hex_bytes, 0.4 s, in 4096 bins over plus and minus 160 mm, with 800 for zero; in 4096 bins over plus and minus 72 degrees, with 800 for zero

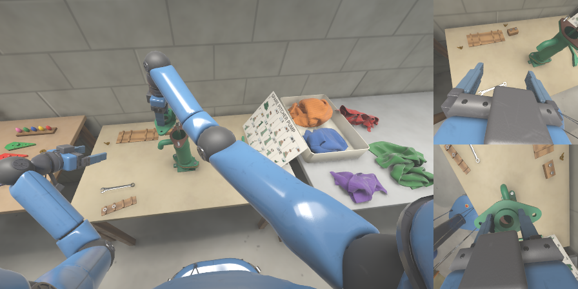R -219 484 533, -16 99 1, 5 -1 100, 54. L -481 548 403, 24 64 73, 95 0 -31, 94. Base. Camera 856, 0 78 63, 100 0 0

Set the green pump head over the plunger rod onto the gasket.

6308917C383781671F892800800800800800800005800800800
